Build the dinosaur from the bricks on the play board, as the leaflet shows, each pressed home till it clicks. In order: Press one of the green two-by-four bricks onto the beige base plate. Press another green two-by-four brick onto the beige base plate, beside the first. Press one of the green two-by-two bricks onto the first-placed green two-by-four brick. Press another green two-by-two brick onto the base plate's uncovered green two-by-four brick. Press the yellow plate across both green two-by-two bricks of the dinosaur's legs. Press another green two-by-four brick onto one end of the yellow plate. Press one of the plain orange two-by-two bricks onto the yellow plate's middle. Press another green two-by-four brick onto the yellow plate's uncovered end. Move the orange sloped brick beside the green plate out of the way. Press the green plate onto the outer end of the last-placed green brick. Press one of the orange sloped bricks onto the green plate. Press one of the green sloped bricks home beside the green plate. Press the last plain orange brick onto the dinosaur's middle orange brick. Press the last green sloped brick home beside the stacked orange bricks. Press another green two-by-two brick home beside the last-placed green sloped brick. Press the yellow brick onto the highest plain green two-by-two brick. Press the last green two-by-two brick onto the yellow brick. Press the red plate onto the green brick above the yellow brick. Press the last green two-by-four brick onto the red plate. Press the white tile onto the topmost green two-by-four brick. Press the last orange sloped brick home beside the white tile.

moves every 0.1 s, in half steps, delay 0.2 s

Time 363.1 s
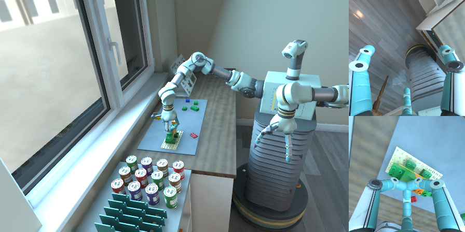C531 R485679516499600500526501596000t500492630i506503631m494504631e531592561 L603645427500600500411500545142t500582647i571459647m429459647e672594432

hold
hold
R505524504
R505526504t500499501m501497500
Ri498500500
Rm500497500
Ri498500500
R502524504
hold
Ri499500501
Rt500499502m500497501
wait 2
R503514505m499497501
R503504505
R503492505
R505482504
R503474503t500499502
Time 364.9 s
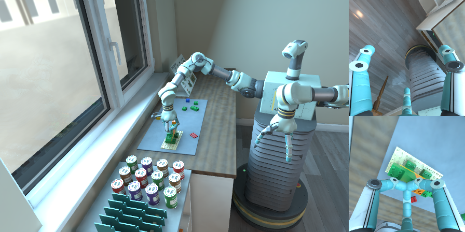C531 R485680516499600500526501596000t500492629i506503630m493504629e531592561 L603645427501600500411500545142t500582647i571459647m429459647e672594432

R503470503t500499501i500499500m500498500
R504472501t500494501i506502501m495502501
Rt500484503i517509502m484509502
Rt500478501i522513501m479513502
hold
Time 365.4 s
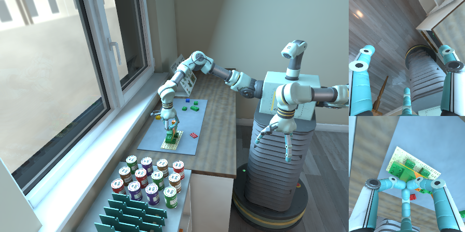C531 R485676516500600500526500596007t500487632i509504632m489503631e532590562 L603645427501600500411500545142t500582647i571459647m429459647e673594432

Rm492506500
Rt500498500i503502500
hold
Rt500501500i499500500m501500500
hold
hold
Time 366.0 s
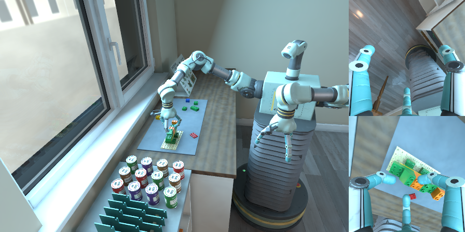C531 R485675516500600500527500596050t500467633i529516633m471515633e532589562 L603645427501600500411500545142t500582647i571459647m429459647e673594432

Rt500504500i496498500m504498500
hold
R503498503i495497500m505498500
Ri495497500m505498500
Rt500507500i495497500m505498500
Rt500506500i495497500m505498500
Ri495497500m505497500
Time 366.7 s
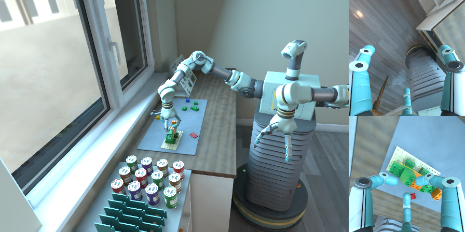C531 R485676516500600500527500596038t500472633i523513633m477513633e532589562 L603645427501600500411500545142t500582647i571459647m429459647e673594432

Rt500503500i495497500m505497500
Rt500503500i495497500m505497500
Rt500504500i495497500m505497500
Rt500504500i495497500m505497500
Rt500504499i495497499m505497499
